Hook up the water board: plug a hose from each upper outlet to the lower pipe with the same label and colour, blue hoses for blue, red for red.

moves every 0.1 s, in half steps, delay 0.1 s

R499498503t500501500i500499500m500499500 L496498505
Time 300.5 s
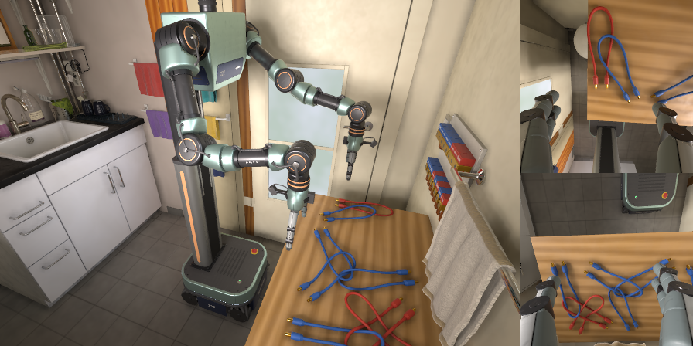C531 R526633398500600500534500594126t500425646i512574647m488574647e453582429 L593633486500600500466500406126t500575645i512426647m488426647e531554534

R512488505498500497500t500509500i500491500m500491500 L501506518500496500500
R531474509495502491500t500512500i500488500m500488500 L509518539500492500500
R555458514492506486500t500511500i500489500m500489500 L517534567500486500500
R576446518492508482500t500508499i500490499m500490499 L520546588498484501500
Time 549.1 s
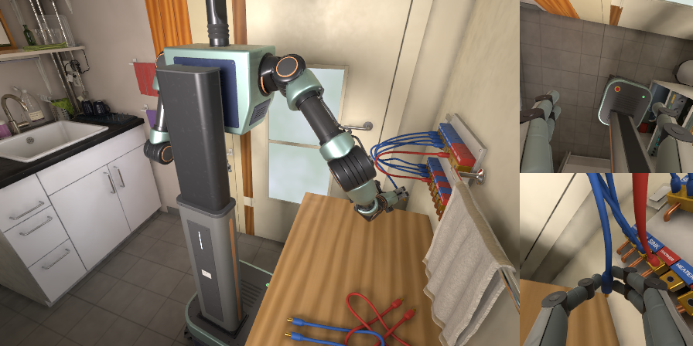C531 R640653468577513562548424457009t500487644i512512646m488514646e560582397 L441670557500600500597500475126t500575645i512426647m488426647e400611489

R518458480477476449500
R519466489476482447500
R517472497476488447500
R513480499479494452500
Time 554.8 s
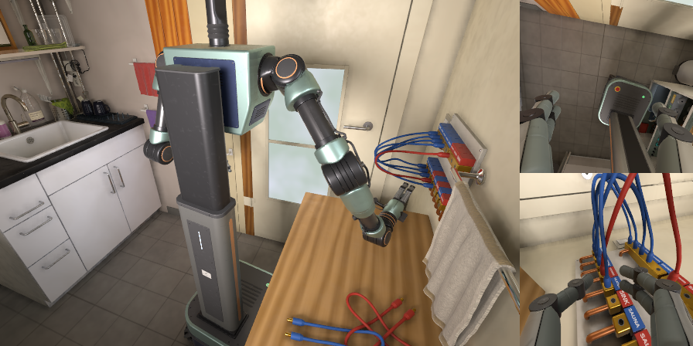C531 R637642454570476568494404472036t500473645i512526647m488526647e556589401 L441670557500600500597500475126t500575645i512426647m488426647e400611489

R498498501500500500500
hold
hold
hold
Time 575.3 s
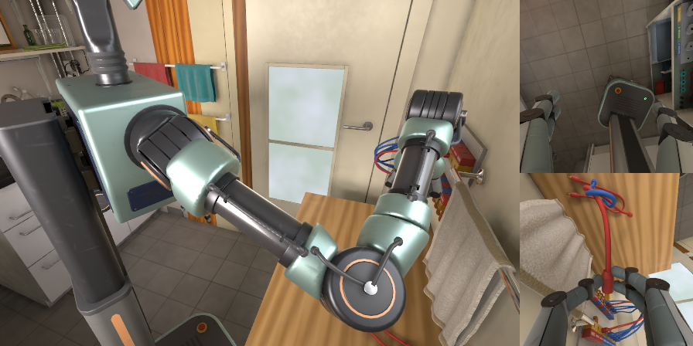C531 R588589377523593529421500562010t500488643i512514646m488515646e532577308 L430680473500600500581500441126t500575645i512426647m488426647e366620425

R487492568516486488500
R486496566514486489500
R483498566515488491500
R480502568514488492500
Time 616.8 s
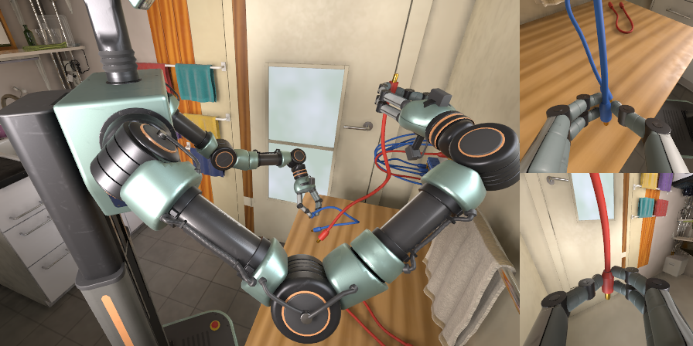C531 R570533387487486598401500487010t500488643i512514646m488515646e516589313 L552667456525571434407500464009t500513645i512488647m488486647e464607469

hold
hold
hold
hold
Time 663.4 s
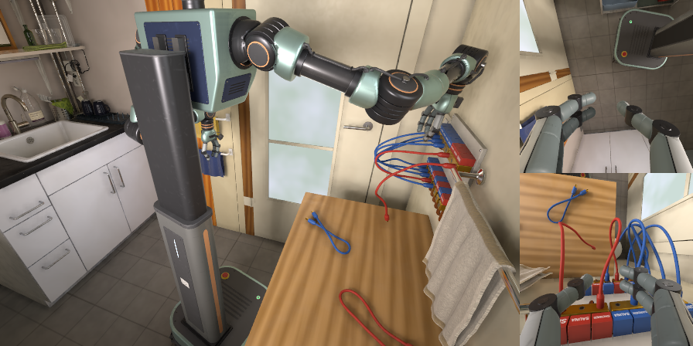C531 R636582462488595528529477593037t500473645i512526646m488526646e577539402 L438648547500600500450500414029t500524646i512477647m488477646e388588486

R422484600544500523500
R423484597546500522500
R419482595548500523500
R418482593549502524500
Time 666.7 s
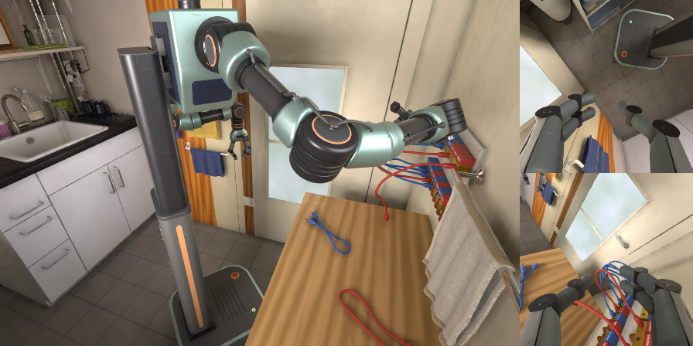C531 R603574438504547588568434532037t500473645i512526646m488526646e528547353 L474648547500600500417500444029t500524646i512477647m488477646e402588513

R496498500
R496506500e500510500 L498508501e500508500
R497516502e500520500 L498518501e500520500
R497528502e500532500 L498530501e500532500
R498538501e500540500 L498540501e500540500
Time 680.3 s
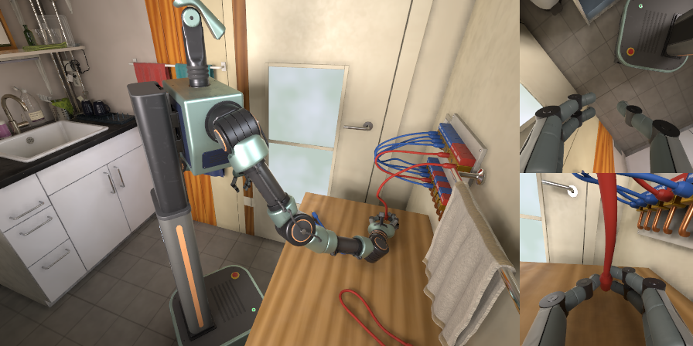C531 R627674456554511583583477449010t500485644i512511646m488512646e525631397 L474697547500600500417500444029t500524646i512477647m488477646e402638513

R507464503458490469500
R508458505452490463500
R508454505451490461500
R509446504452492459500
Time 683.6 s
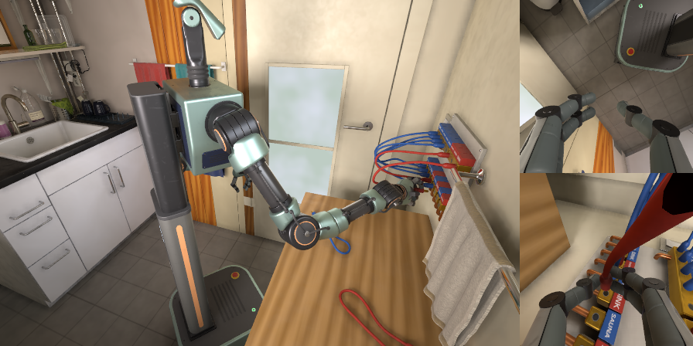C531 R647638452578531554507410542009t500485644i512510646m488512646e528627391 L474697547500600500417500444029t500524646i512477647m488477646e402638513

R516496493
R515496494
R513496495
R515498494
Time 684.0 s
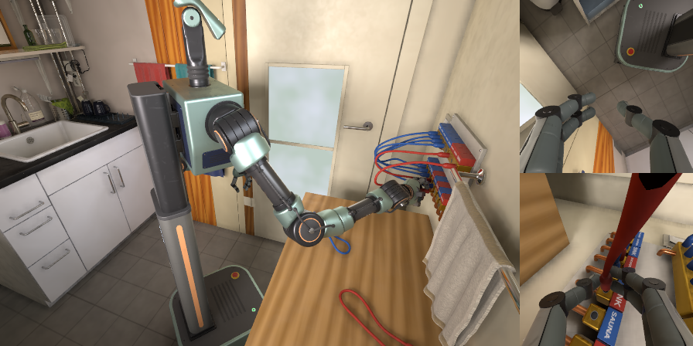C531 R651638451578532554508410543009t500485644i512510646m488512646e531626392 L474697547500600500417500444029t500524646i512477647m488477646e402638513

R519496493499502498500
R523496491t500524488i500480490m500480490
R526498489t500527486i500477488m500477488
R526496489t500530483i500474486m500475487
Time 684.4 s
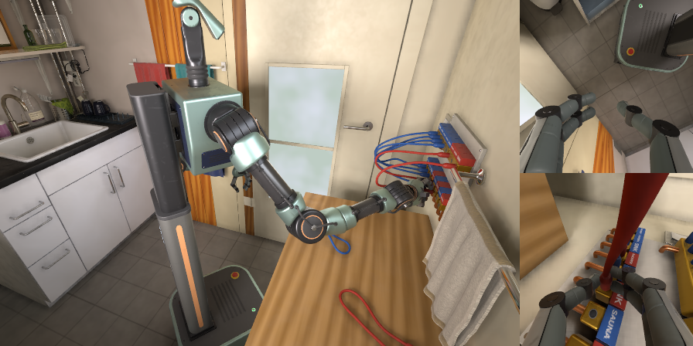C531 R654638450578532554508410543009t500485644i512510646m488512645e533625393 L474697547500600500417500444029t500524646i512477647m488477646e402638513

R530498487499504498500t500532480
R534498487
hold
R523498488
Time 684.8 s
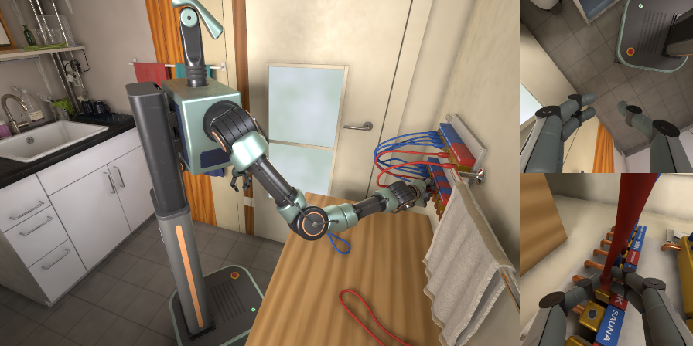C531 R655638449578532553508410543009t500485644i512510646m488512645e535624394 L473697547500600500417500444029t500524646i512477647m488477646e402638513

R514498492501500497500
R502496496
R493496500500500500500
R488496500
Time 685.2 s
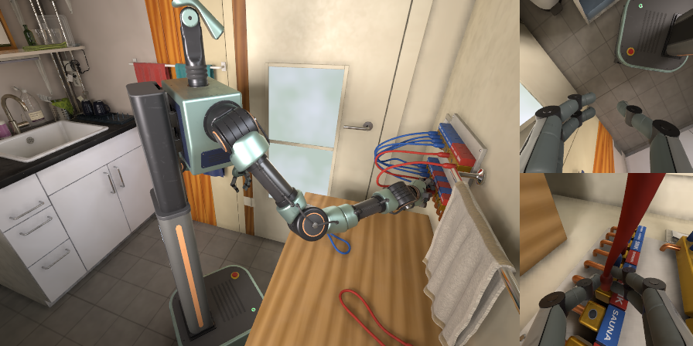C531 R655638449578531554507410542009t500486644i512511646m488512645e533625393 L474698547500600500417500444029t500524646i512477647m488477646e402638513

R488496500500498500500
R488496500
hold
hold
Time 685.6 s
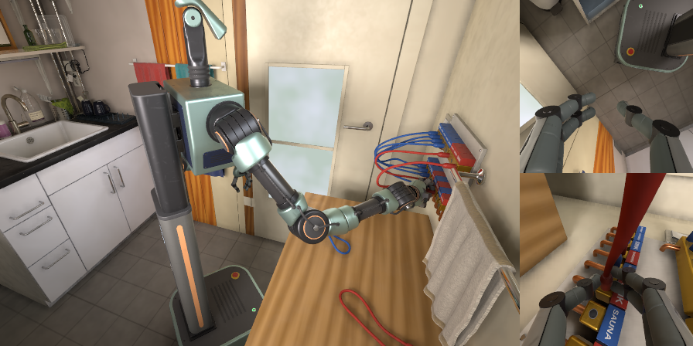C531 R655638449578531554507410542009t500486644i512511646m488512645e533625393 L474697547500600500417500444029t500524646i512477647m488477646e402638513

R495496499t500517492i500486494m500486494
R498496497t500499500i500499500m500499500
Rt500499500i500501500m500501500
Rt500498500i500502500m500503500
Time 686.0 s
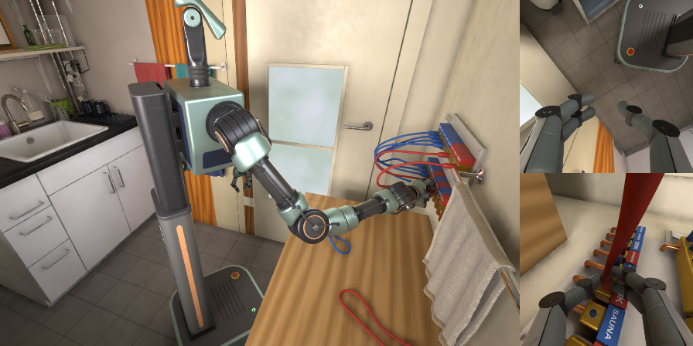C531 R654638449578531554507410542012t500484644i512512647m488513646e533624393 L474697547500600500417500444029t500524646i512477647m488477646e402638513

Rt500498500i500503500m500504500
Rt500492500i500512499m500509500
R495496499t500490500i500515499m500510500
R492496498t500493501i500511500m500508501
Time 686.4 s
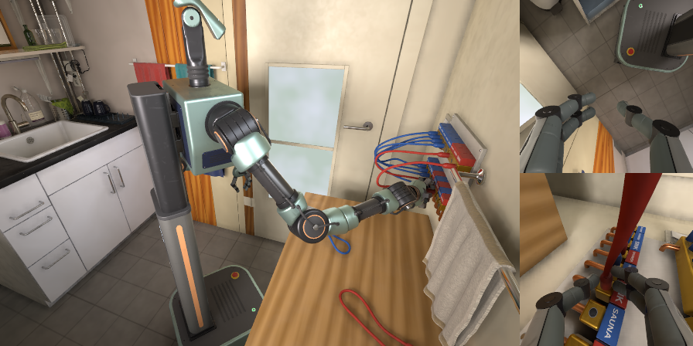C531 R654638449578532554507410542019t500480644i512516647m488517646e533624393 L474697547500600500417500444029t500524646i512477647m488477646e402638513

R486492492i500505501m500505501
R480488486
R473488481
R468486477
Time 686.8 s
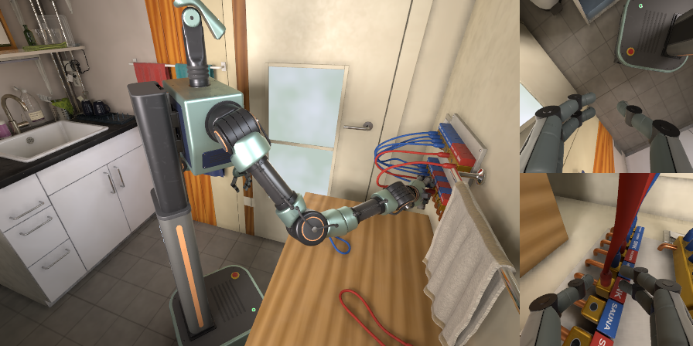C531 R652637447578532554507410542036t500473645i512526647m488525647e531625388 L474697547500600500417500444029t500524646i512477647m488477646e402638513

R453486468493498500500
R440490461486492499500
R423506464470482501500
R414522472457472502500
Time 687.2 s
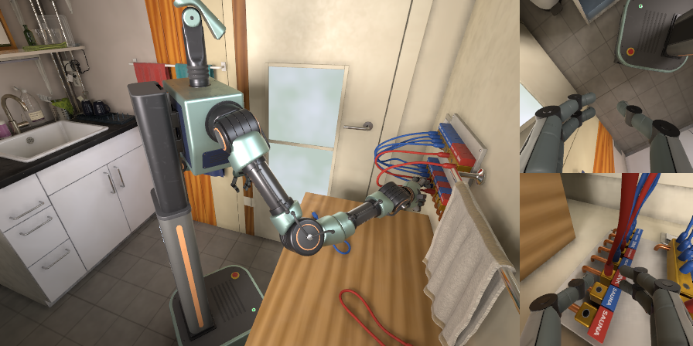C531 R641635440576536555506413549036t500473645i512526647m488525647e524621373 L474697547500600500417500444029t500524646i512477647m488477646e402638513

R409534480448464503500
R413538487448460503500
R408542490448458503500
R401546489448456503500
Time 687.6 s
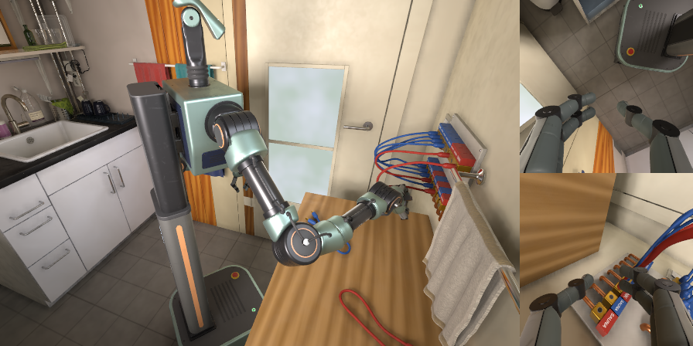C531 R623643436561557555491436576036t500473645i512526647m488525647e520612360 L474697547500600500417500444029t500524646i512477647m488477646e402638513

R397546491451456504500
R395546492453456503500
R394550491454452502500
R397550491456450500500
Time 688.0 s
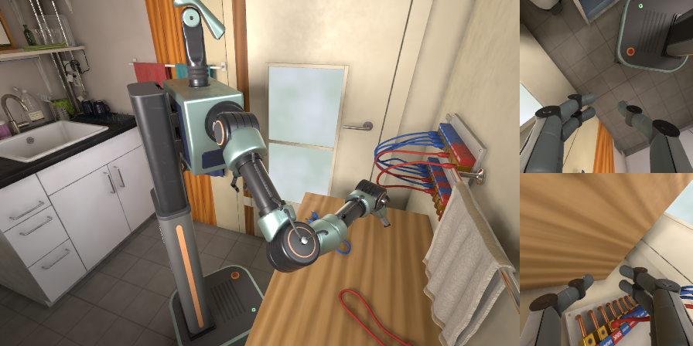C531 R602654434543576548466465587036t500473645i512526647m488525647e516607353 L474697547500600500417500444029t500524646i512477647m488477646e402638513

R402548488458450499500
R402546488460450498500
R410540486465454500500
R418534488470458501500
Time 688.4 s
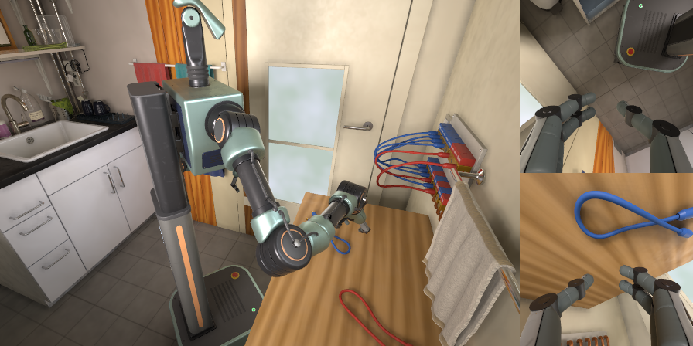C531 R584664432530587538439487578036t500473645i512526647m488525647e512608352 L474697547500600500417500444029t500524646i512477647m488477646e402638513

R433526489478466502500
R448520491482474501500
R472510496491486501500
hold
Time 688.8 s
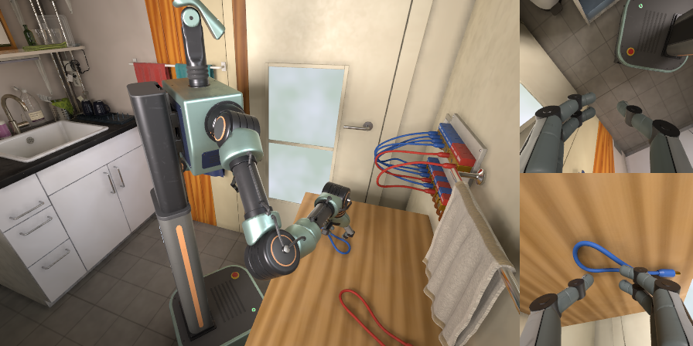C531 R569670430521593529421499562036t500473645i512526647m488525647e506611352 L474697547500600500417500444029t500524646i512477647m488477646e402638513

hold
hold
hold
hold
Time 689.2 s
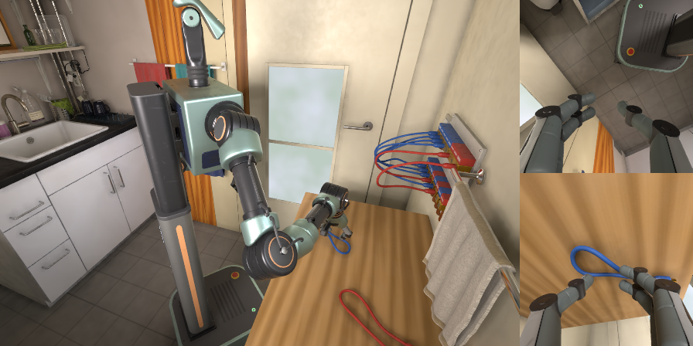C531 R568670430520594528420499560036t500473645i512526647m488525647e505612352 L474697547500600500417500444029t500524646i512477647m488477646e402638513

R497490499e500494500 L498492501e500494500
R497478499e500482500 L498480501e500480500
R497464499e499468503 L498464501e500466500
R498452501e502456499 L498452501e500458500
R498442501500500500500e509446495 L498444501e499456503
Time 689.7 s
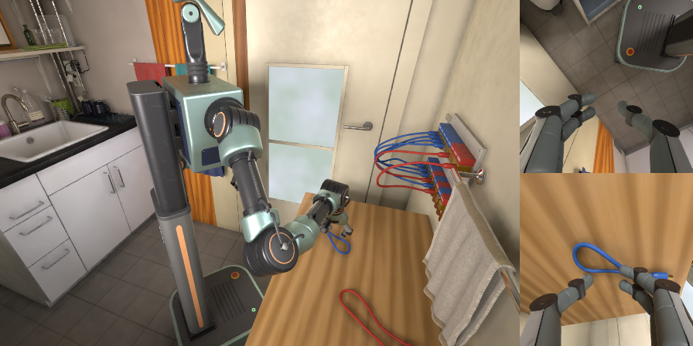C531 R568666429520594528420500560036t500473645i512526647m488525647e505608352 L474693547500600500417500444029t500524646i512477647m488477646e402634513

R498444501e509444495 L500446500e501456502
R497452499e503452498 L500452500e500456500
R499456498e498456501 L498456501e500456500
R499456498e498458501 L497458499e500456500
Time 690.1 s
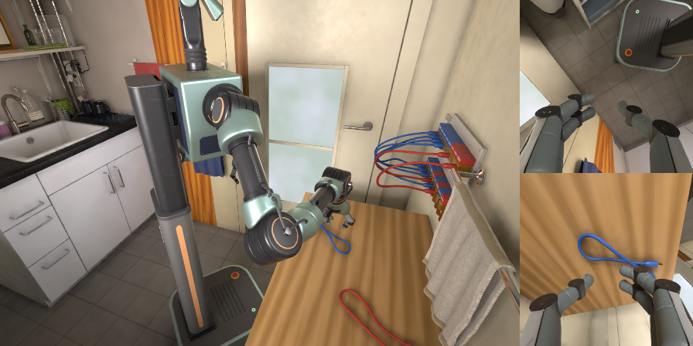C531 R568656430520594528420499560036t500473645i512526647m488525647e507597351 L474683547500600500417500444029t500524646i512477647m488477646e402625513

R498454501e500456500 L497456499e500456500
R498454501e498458501 L497454499e500456500
R498456501e498458501 L498456501e500456500
R497456499e498458501 L498458501e500458500
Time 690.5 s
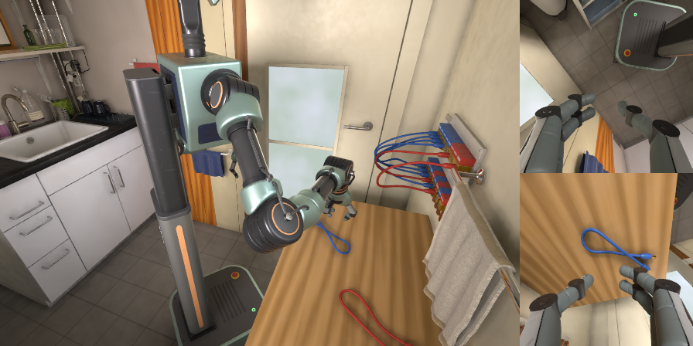C531 R568646430520594528420499560036t500473645i512526647m488525647e507586351 L474672547500600500417500444029t500524646i512477647m488477646e402614513

R497454499e500456500 L498456501e500456500
R497460499e495462503 L498460501e502456499
R498470501e489476509 L498472501e501460497
L500488500
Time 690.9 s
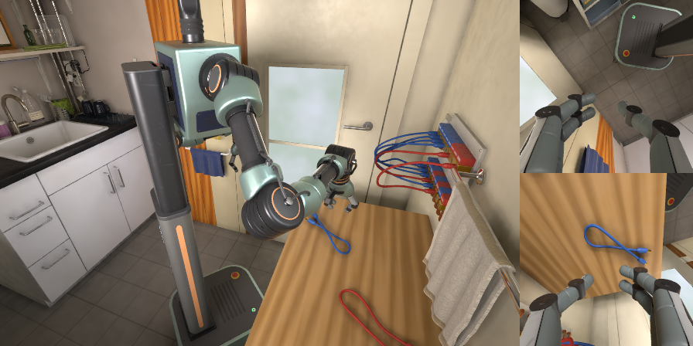C531 R568638429520594528420500560036t500473645i512526647m488525647e506579352 L474665547500600500417500444029t500524646i512477647m488477646e402607513

hold
L497498499
hold
hold
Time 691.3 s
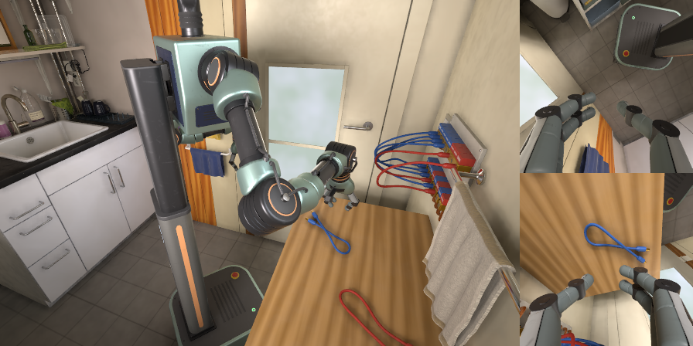C531 R568637430520594528420499560036t500473645i512526647m488525647e505578353 L474663547500600500417500444029t500524646i512477647m488477646e402604513

hold
B501499507
B503497521
B506494539
B508491553
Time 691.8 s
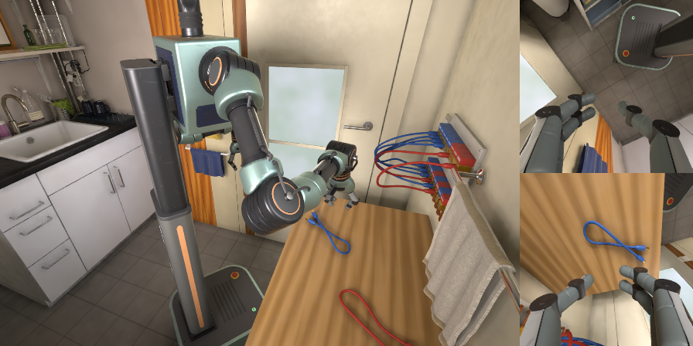C531 R570636434519594529418500557036t500473645i512526647m488525647e512578356 L471663548500600500419500441029t500524646i512477647m488477646e401604510

B509489565
B510489570
B511489573
B511490570
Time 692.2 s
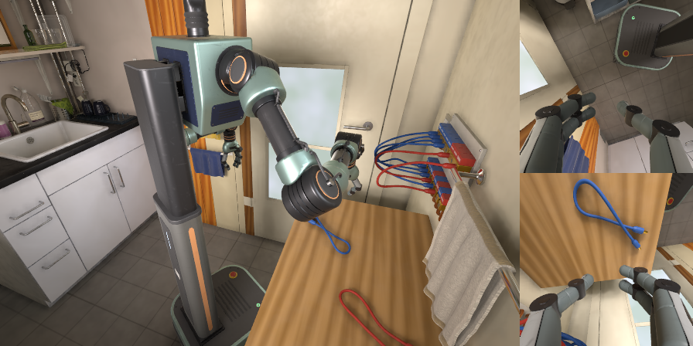C531 R578636456514594532409499541036t500473645i512526647m488525647e537578369 L460663549500600500431500427029t500524646i512477647m488477646e397604499

B510490565
B507492552
B505494537
B503497522
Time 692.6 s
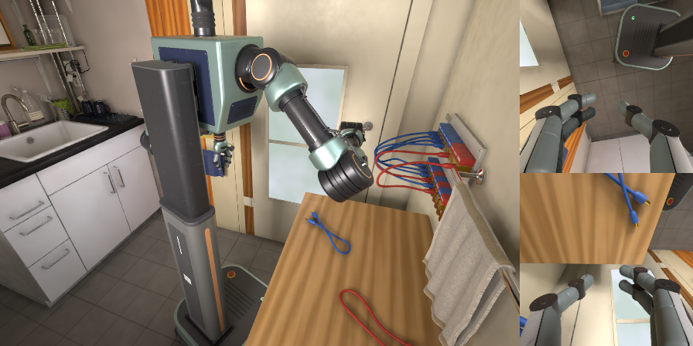C531 R581637476508594533403499526036t500473645i512526647m488525647e551578381 L450663550500600500444500417029t500524646i512477647m488477646e396604492

hold
hold
hold
hold
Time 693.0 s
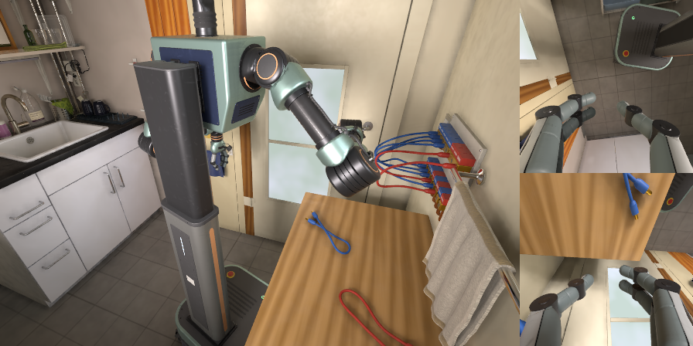C531 R581636481507594534402499522036t500473645i512526647m488525647e555578385 L447663550500600500447500415029t500524646i512477647m488477646e395604490

hold
R485516490495492499500
R467534480487482498500
R448550471479472496500
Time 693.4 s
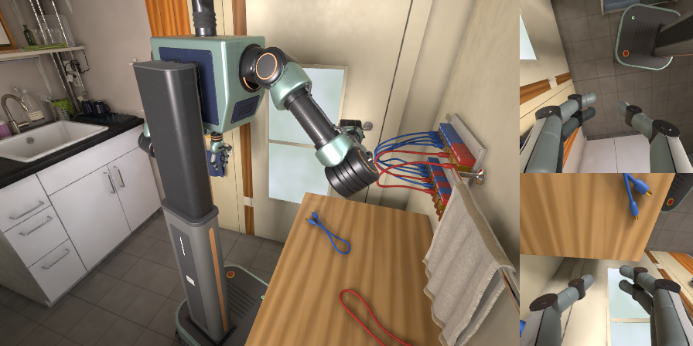C531 R579639480506595532402500518036t500473645i512526647m488525647e551582386 L447663550500600500447500415029t500524646i512477647m488477646e395604490

R438560467475464496500
R432570464471458498500
R431576462469456500500
R445578470475462501500
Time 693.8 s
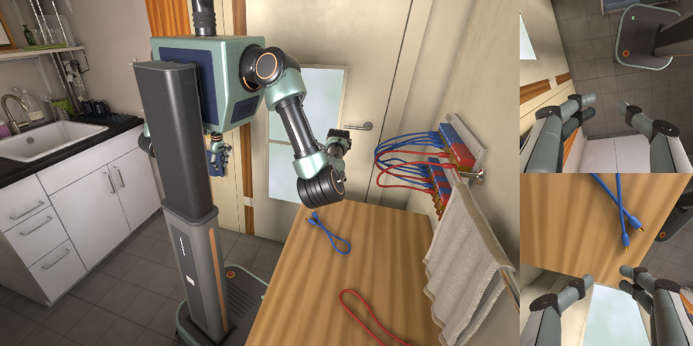C531 R569650473502598518400503496036t500473645i512526647m488525647e536593390 L447663550500600500447500415029t500524646i512477647m488477646e396604490

R463574480482474501500
R478568487488484500500
R490552494
R496528498
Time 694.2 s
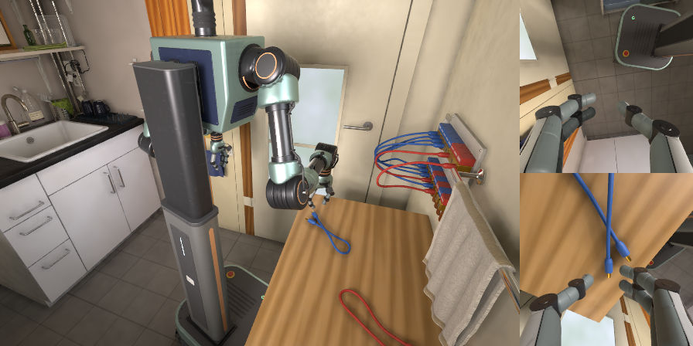C531 R560666469499600504403500475036t500473645i512526647m488525647e519602399 L447663550500600500447500415029t500524646i512477647m488477646e396604490

R497508499500500500500
hold
R500498500
R500502500t500503500i500497500m500498500
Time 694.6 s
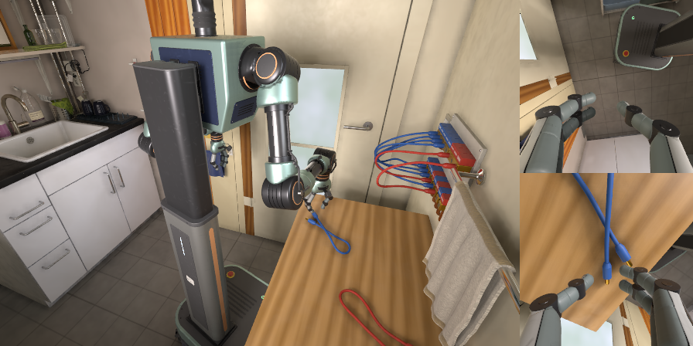C531 R559670468499600503403500475036t500473645i512526647m488525647e517602400 L447663550500600500447500415029t500524646i512477647m488477646e396604490

R498516501t500505499i500495499m500496499
R497532502503502501500t500502500i500497500m500498500
R497542502t500506499i500495499m500495499
R497544502t500499500i500501500m500500501
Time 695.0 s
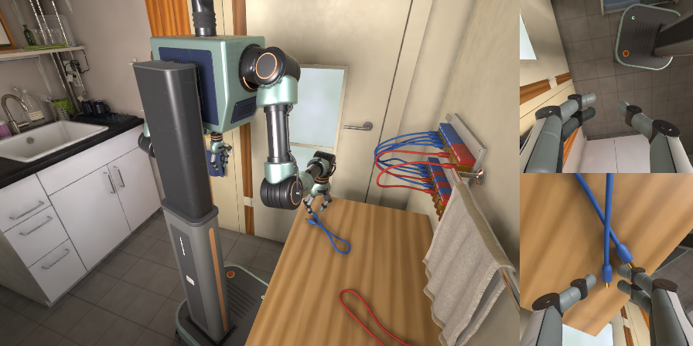C531 R559674469499600504403500475029t500477645i512523647m488523646e516603401 L447663550500600500447500415029t500524646i512477647m488477646e395604490

R498536501500502500500i500501500m500501500
R500526500
R499512498t500499501m500501500
hold
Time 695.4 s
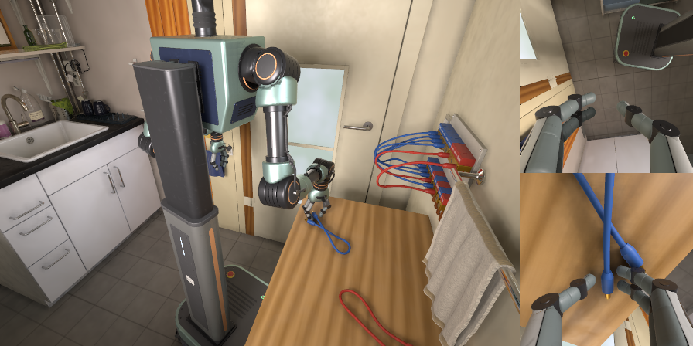C531 R559681469499600504403500476030t500476645i512522646m488523646e514604404 L447663550500600500447500415029t500524646i512477647m488477646e395604490

hold
R499504498500502500500t500505500i500497501m500495500
R499504498497502499500
Rt500505500i500496501m500495500
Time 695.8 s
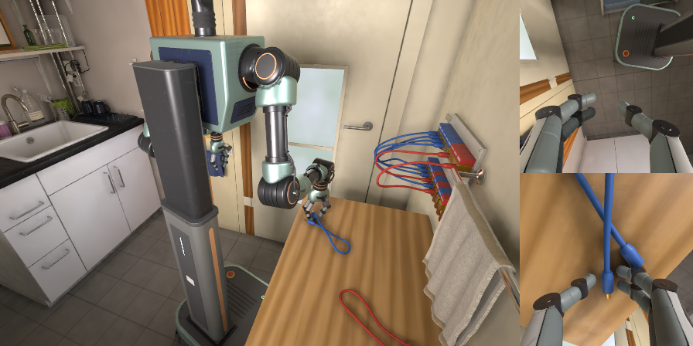C531 R559681469499600504403500477027t500478646i512522646m488521647e514604404 L447663550500600500447500415029t500524646i512477647m488477646e395604490

Rt500505500i500495500m500495500
Rt500505500i500495500m500495500
Rt500505500i500495500m500495500
Rt500505500i500495500m500498500
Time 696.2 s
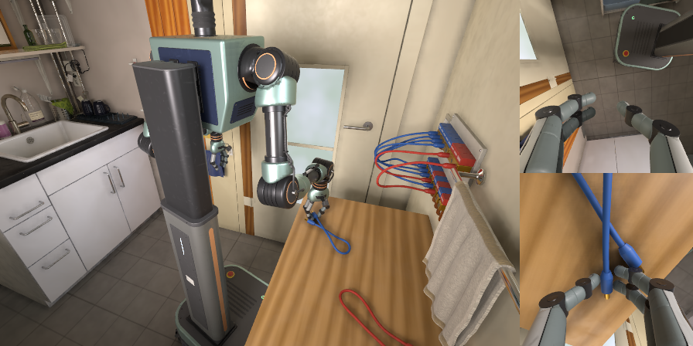C531 R559681469499600503403500477017t500483646i512518646m488516647e514604405 L447663550500600500447500415029t500524646i512477647m488477646e395604490

Rt500499500i500495500m500500499
Ri500495500m500500499
Rt500502499i500499500m500498499
Rt500516494i500491497m500488496
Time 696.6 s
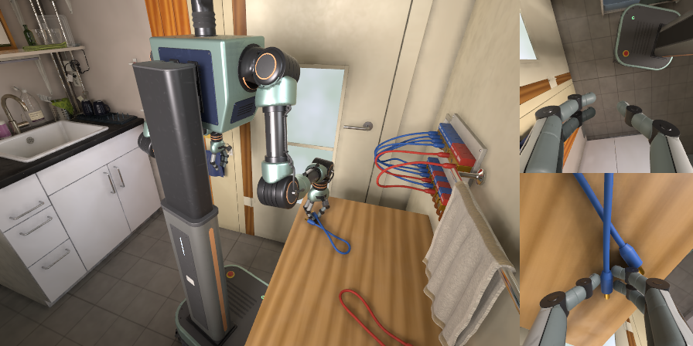C531 R559681469499600503403500477015t500483646i512514646m488516646e514604405 L447663550500600500447500415029t500524646i512477647m488477646e396604490

Rt500529485i500482492m500478491
Rt500536477i500473486m500471485
Rt500534478
Rm500472486
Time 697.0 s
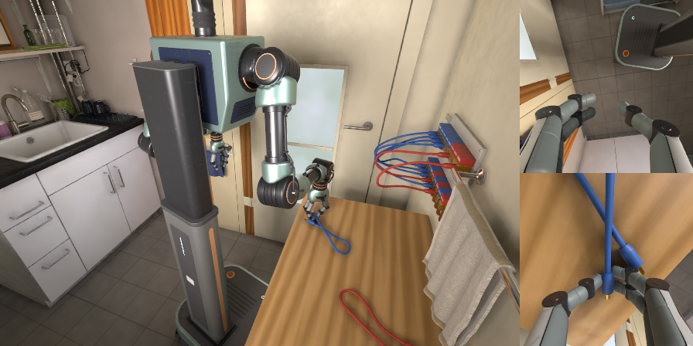C531 R559681469499600503403500477010t500487644i512514646m488515646e514604405 L447663550500600500447500415029t500524646i512477647m488477646e395604490

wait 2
R501496497
R501488497
R500472496
R503456493502502499500
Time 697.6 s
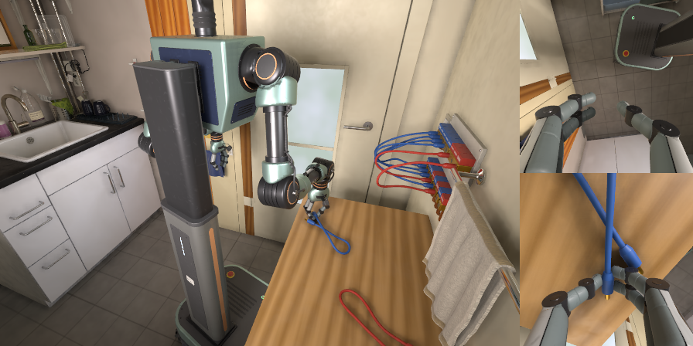C531 R559680469499600503403500477010t500487644i512514646m488515646e514604404 L447663550500600500447500415029t500524646i512477647m488477646e395604490

R521436488503506498500
R539418488505508497500
R545400490507510496500
R540390493505512497500
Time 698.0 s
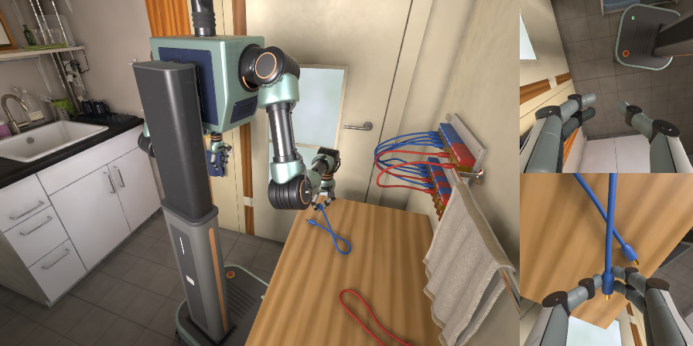C531 R565663467502600506402503482010t500487644i512514646m488515646e526598394 L447663550500600500447500415029t500524646i512477647m488477646e395604490

R527380498504512500500
R514376503501514502500
R505374504496520505500
R507376503493528504500
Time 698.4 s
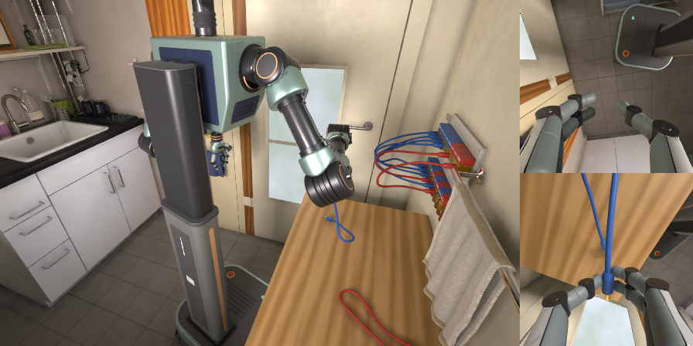C531 R569641467502600508400503491010t500487644i512514646m488515646e543587386 L447663550500600500447500415029t500524646i512477647m488477646e395604490

R521382504490542503500
R537390508491554501500
R553400515495562499500
R561416517499562498500
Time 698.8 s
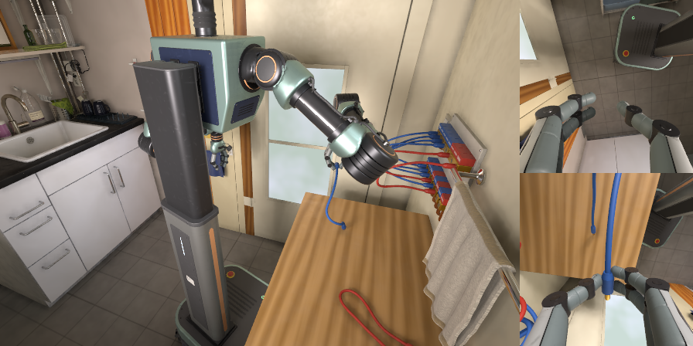C531 R576615468503600501404502527010t500487644i512514646m488515646e568569390 L447663550500600500447500415029t500524646i512477647m488477646e395604490

R569424517502564499500
R574434514504564500500
R580444513508564502500
R589452510511562503500
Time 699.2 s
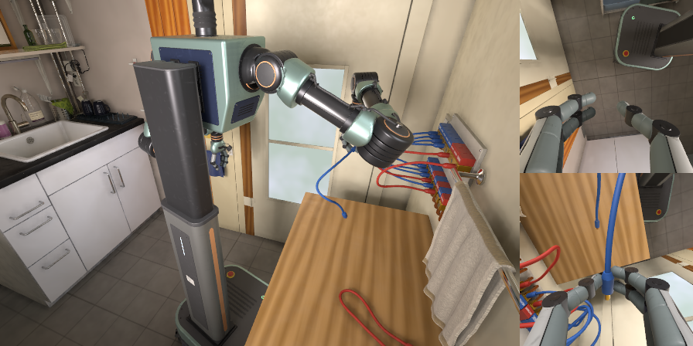C531 R590602471503600502422501563010t500487644i512514646m488515646e574563394 L447663550500600500447500415029t500524646i512477647m488477646e395604490

R600462508515560505500
R611466506518560508500
R608470498516560504500
R602474491512562500500
